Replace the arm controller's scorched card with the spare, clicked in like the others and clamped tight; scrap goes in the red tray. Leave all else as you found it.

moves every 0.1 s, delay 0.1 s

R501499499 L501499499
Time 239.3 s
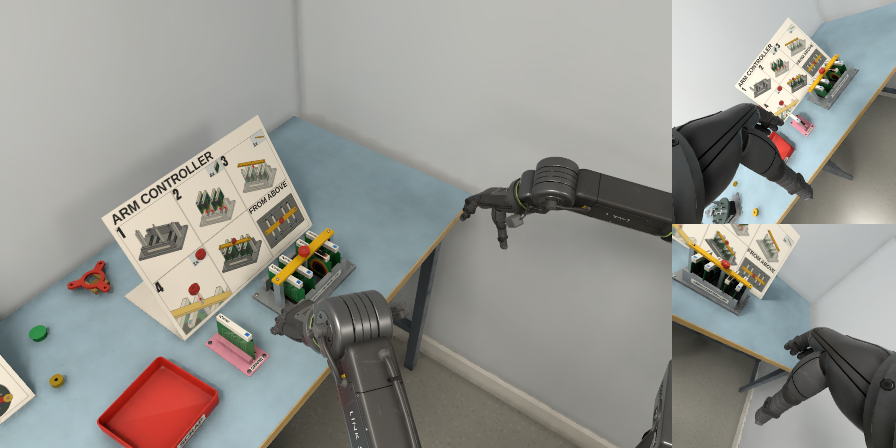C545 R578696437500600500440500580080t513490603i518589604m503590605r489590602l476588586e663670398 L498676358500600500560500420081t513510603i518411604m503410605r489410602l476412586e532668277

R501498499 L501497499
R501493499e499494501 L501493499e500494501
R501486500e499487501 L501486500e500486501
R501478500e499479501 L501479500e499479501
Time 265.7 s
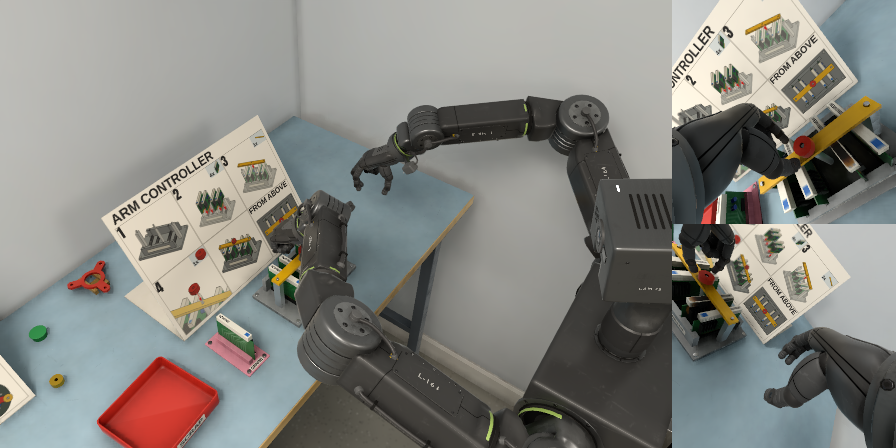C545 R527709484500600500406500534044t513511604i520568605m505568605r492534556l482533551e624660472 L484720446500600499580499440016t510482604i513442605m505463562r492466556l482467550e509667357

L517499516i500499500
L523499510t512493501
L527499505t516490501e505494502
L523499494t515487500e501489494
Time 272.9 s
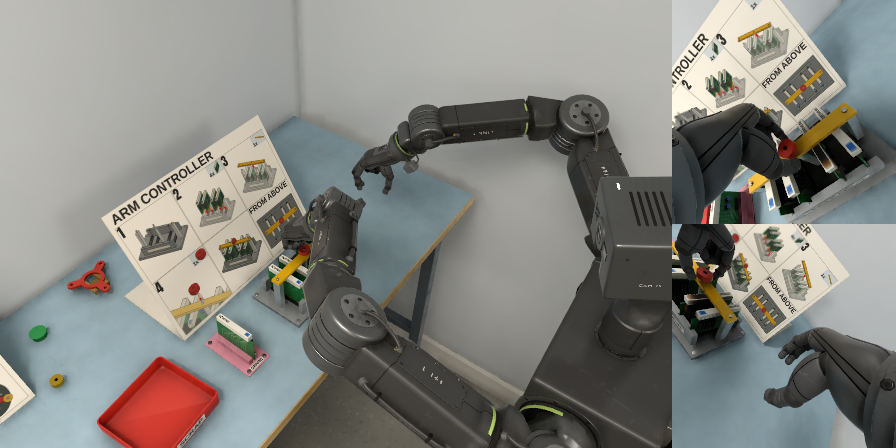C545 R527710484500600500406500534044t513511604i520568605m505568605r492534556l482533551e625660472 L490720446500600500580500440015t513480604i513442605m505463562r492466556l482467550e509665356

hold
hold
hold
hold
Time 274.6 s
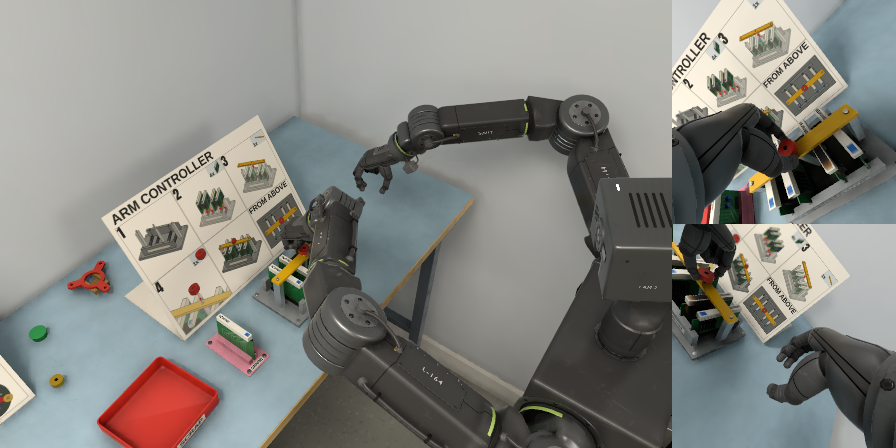C545 R527709484500600500406500534031t513517604i520562605m505561605r492534555l483533550e625660472 L489720446500600500582500442009t513476604i513445605m505463557r492466552l483467547e510665357

L500498499500494501500m500500497r500500498l500500498
L500495499501495500500
L501489498
L498483491m500499498r500499498l500499498e501489494
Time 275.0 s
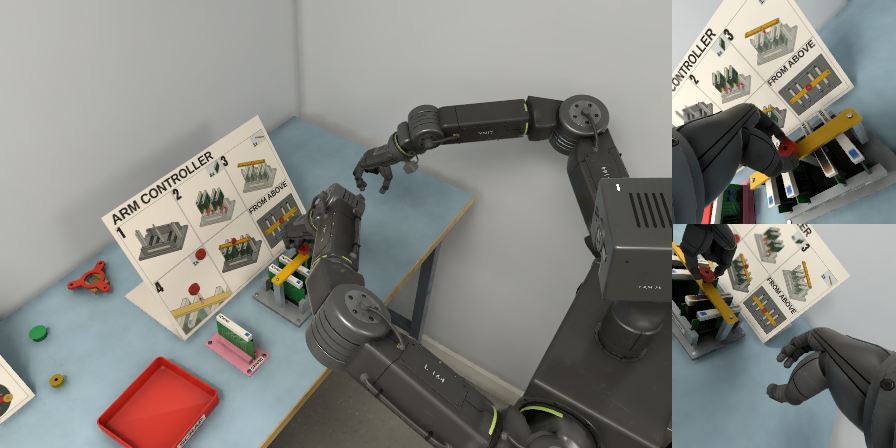C545 R527709484500600500406500534031t513517604i520562605m505562605r492534555l483533550e625660472 L489719446500600500585500447009t513476604i513445605m505463554r492467550l482467545e510664357

L492479479500501500500e495486482
R498499494 L485482463500503500500
R492499488 L479489449500505500500
R482500477500503500500 L474497440500507500500r499499499l500499499
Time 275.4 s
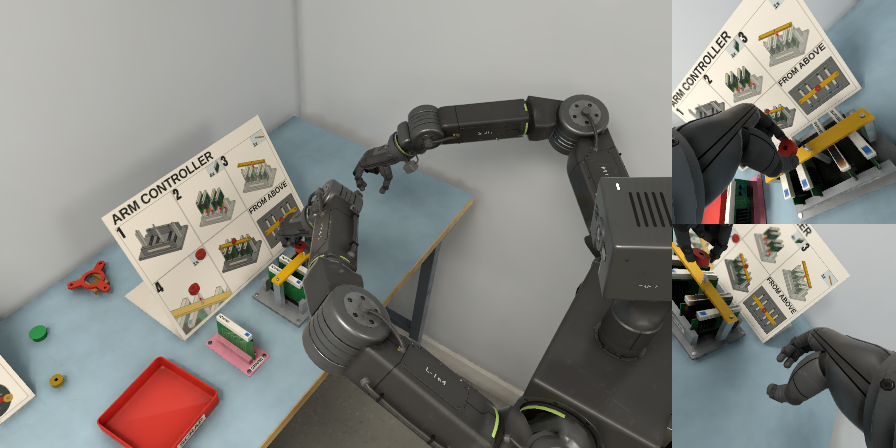C545 R527709484500600500406500534031t513517604i520562605m505562605r492534555l483533550e624660472 L487714441500600501585500447010t513476604i513445605m505462552r492466548l482466543e509660352

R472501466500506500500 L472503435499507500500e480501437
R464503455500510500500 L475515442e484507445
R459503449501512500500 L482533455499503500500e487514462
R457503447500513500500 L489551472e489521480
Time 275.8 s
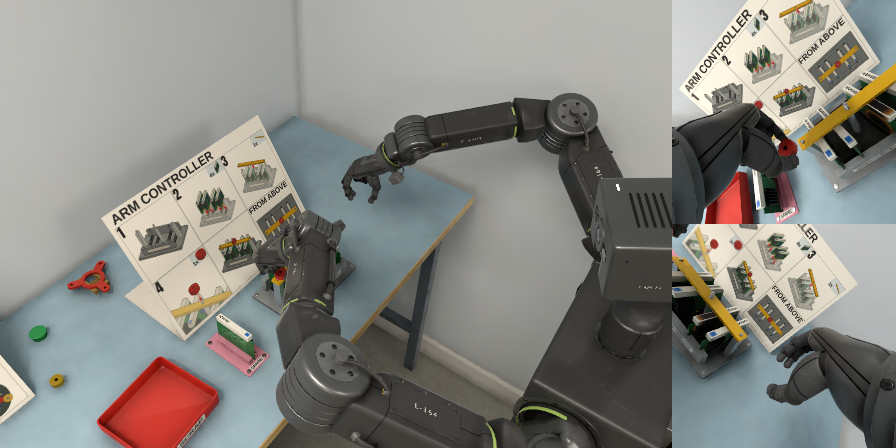C545 R519710474500600500408500539031t513517604i520562605m505562605r492534555l483533550e616657469 L478714422499600501581501441010t513476604i513445605m505462552r491465547l482465542e501660331

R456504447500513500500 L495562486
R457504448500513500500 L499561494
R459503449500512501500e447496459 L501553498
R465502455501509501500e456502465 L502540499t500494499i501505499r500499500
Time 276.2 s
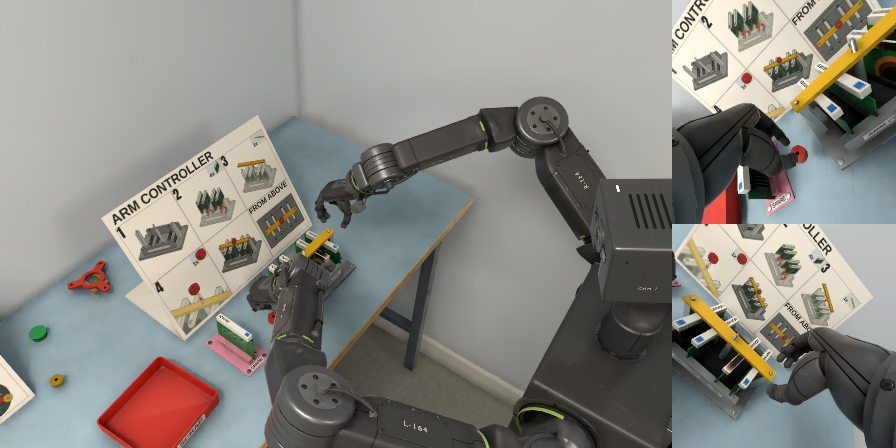C545 R504711457501600500415501553031t513517604i520561605m505562605r492534555l483533550e597653459 L475733415500600500580500440000t513470603i514452603m506462552r491465547l482465542e498668327

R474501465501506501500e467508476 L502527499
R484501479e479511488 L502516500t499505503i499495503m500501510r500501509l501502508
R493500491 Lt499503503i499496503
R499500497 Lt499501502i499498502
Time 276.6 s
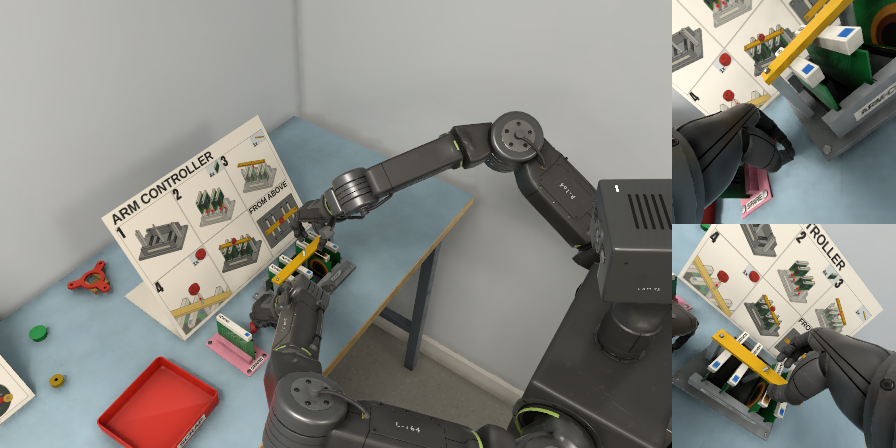C545 R493712444501600501420500560031t513517604i520561605m505562605r492534555l483533550e585654449 L475744414500600500580500440000t513466602i514454603m506463554r491465548l482466544e497673329

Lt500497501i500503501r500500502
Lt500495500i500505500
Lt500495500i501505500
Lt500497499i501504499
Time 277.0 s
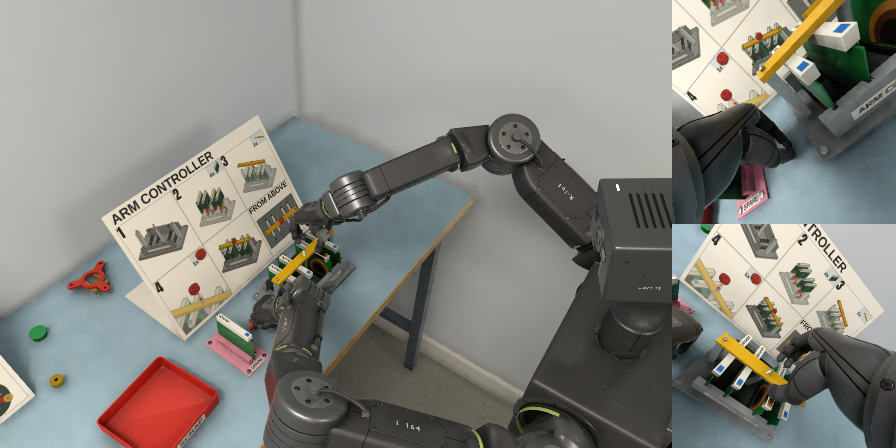C545 R492712443500600501420500560031t513517604i520561605m505562605r492534555l483533550e584655449 L475745415500600500580500440000t513466605i513452606m506463562r491466556l482467550e497673329

R500501500 L501497500t501496498i501505498
R498507503 L501489500t500503500i500498500
R494514505 L501478500t500515500i499486500
R492522507 L501462500t500521500i499480500
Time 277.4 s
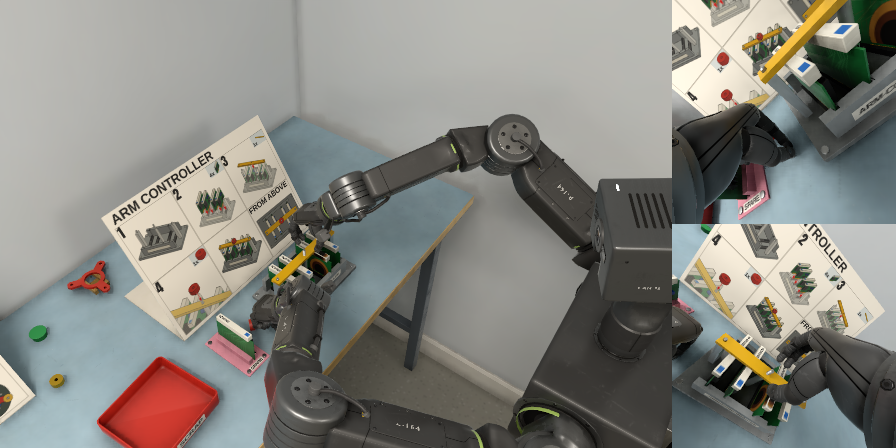C545 R492713444500600500420500560031t513517604i520561605m505562605r492534555l483533550e584655449 L475744415500600500580500440000t513465604i514455605m506463562r491466555l482467550e497673329

R493527506 L501449500t500519500e506476494
R495525505 L502440500
R499519502e495516504 L502440500
Re497511503 L502451500
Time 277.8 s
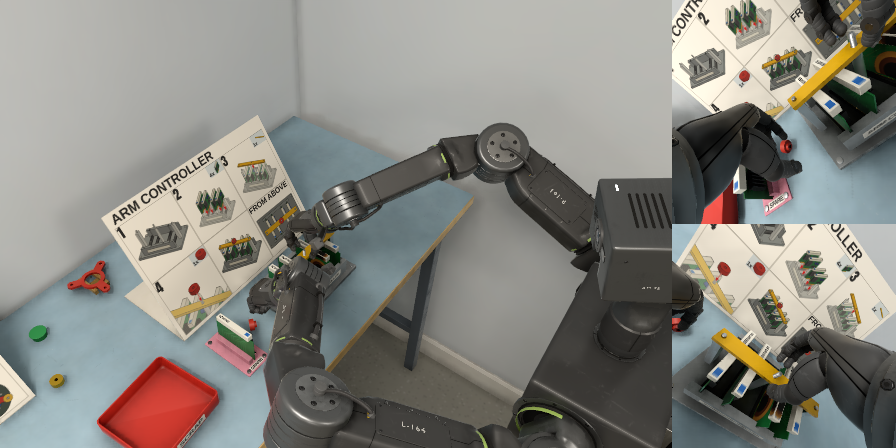C545 R489721446501600500420500560031t513517604i520561605m505562605r492534555l483533550e581660449 L475729415500600500580501440023t513485605i513436605m506463562r491466555l482467550e498666326

R501504500499500501500 L502464500i500499500
L501480499
hold
L501496500
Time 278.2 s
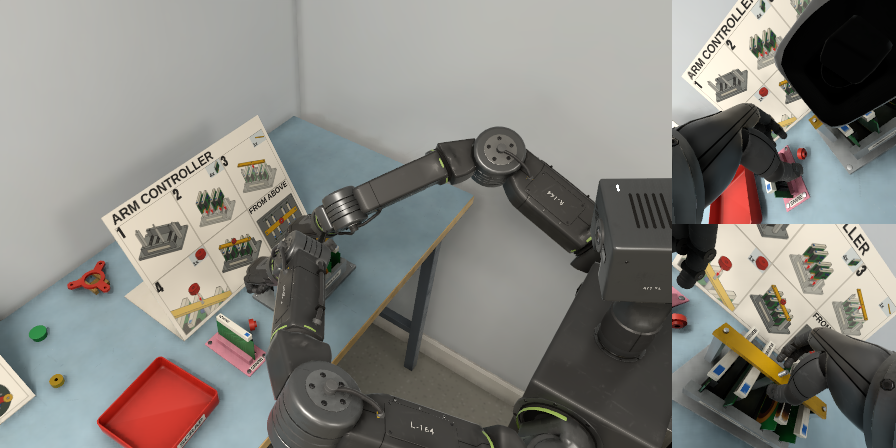C545 R489724446500600500420500560031t513517604i520561605m505562605r492534555l483533550e580663450 L475716415500600500580500440026t513487605i513435605m506463562r491466555l482467550e500661325

hold
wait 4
L502500500
hold
hold
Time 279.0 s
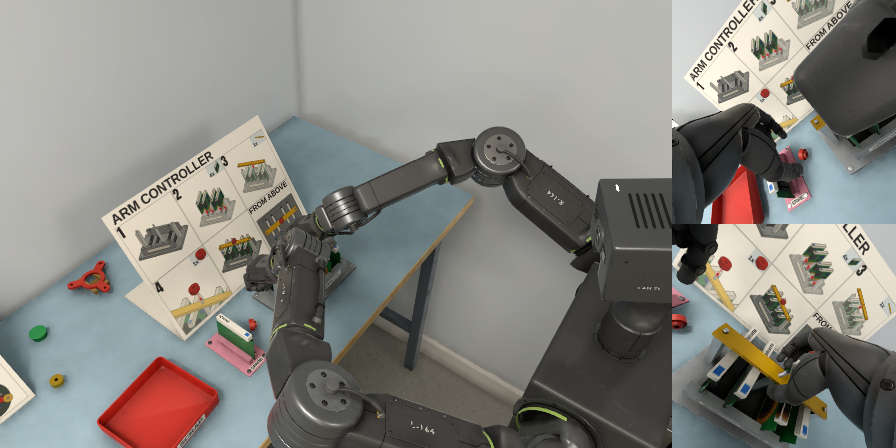C545 R489724446500600500420500560031t513517604i520562605m505562605r492534555l483533550e580663450 L475715415500600500580500440026t513487605i513434605m506463562r491466555l482467550e500661325

hold
Rt500505500i500495500m500495500 L501499500t500506500i500494500
Lt500511500i500489500
Ri500495500m500495500 Lt500516500i500484500
Rt500504500i500495500m500495500 Lt500518499i500483499
Ri500495500m500495500 Lt500514498i500487498
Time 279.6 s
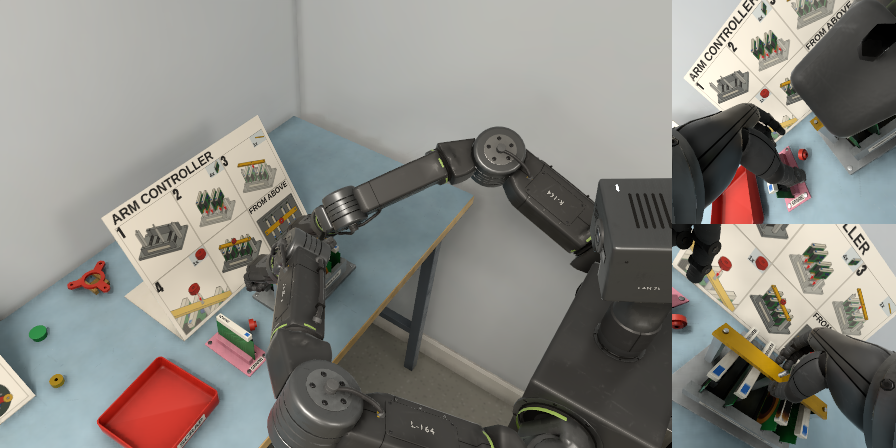C545 R489724446500600500420500560022t513522604i520557605m505557605r492534555l483533550e580663450 L475715415500600500580500440040t512497605i513424606m506463562r491466555l482467550e500661325

Rt500503500i500495500m500495500
Rt500498500i500495500m500495500
Rt500503499i500498499m500499499
Rt501510497i499497498m500497498r500500498l500500499
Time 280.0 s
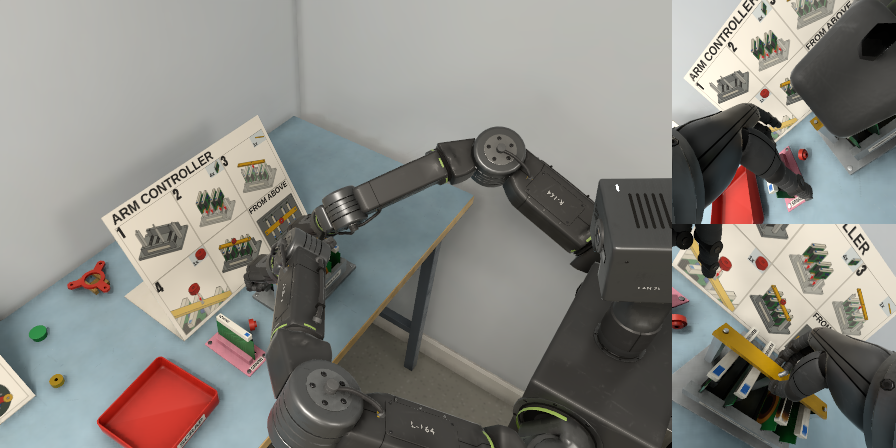C545 R489724446500600500420500560017t513521605i520552606m505552606r492534555l483533550e580663450 L475715415500600500580500440061t512510603i513411604m506463562r491466555l482467550e500661325

Rt501517495i499495498m500496497l500500498
Ri499494498m500494497r500500497
Rt501514496i499493498l501500498
R502496500r500500498l501500498
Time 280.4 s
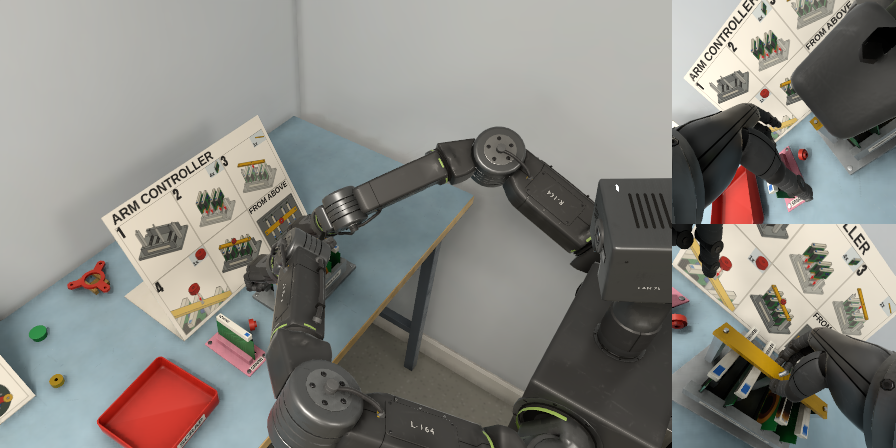C545 R489724446500600500420500560015t513524604i520552605m505553605r492534553l482533548e580663450 L475715415500600500580500440061t512511603i513411604m506463562r491466555l482467550e500661325

R502492500r500500498
R502487500r500500498l500500498
R501484499
R502479500r500500498l500500498
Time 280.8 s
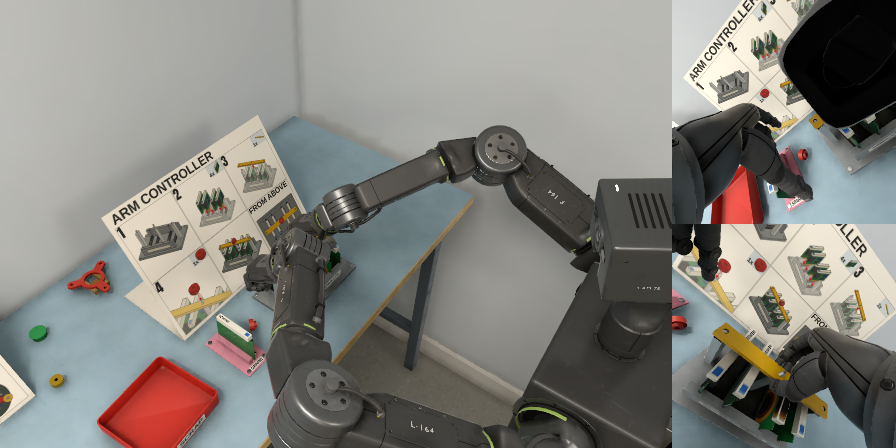C545 R489722446500600500420500560015t513524604i520552605m506552605r492534551l483533546e581662450 L475715415500600500580500440061t512511603i513411604m506463562r491466555l482467550e500661325

R503474501
R511472509500499500500
R522475521501497500500r500501498l500501499
R534481532500494500500
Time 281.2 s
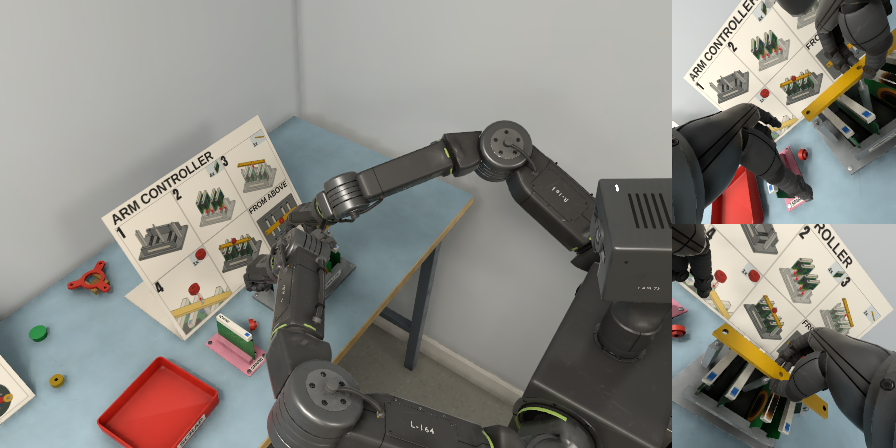C545 R491713448500600500420500560015t513524604i520552605m506552605r492533549l482533544e585658452 L475715415500600500580500440061t512511603i513411604m506463562r491466555l482467550e500661325

R541489540500491500500
R545495544500489500500 L505499506
R546498545500488499500e550505533 L509499513
R546499545500488499500r499501499l500501499 L516499525
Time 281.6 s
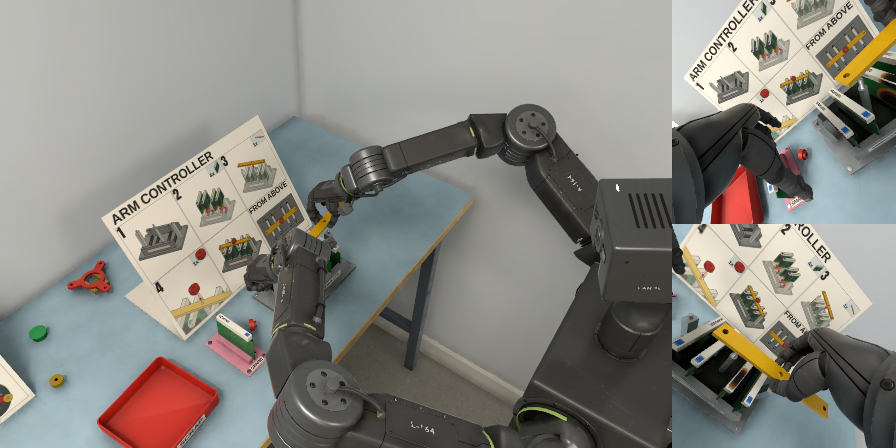C545 R502710459499600500415499553015t513524604i520552605m506552605r492534548l482534544e597657461 L475715415500600500580500440061t512511603i513411604m506463562r491466555l482467550e500661325

R546499544500488499500 L523498538
R544499543500489500500 L529498549e513498550
R542499540500490500500 L533497556e518500556
R534499533500492500500 L534497557e522502558
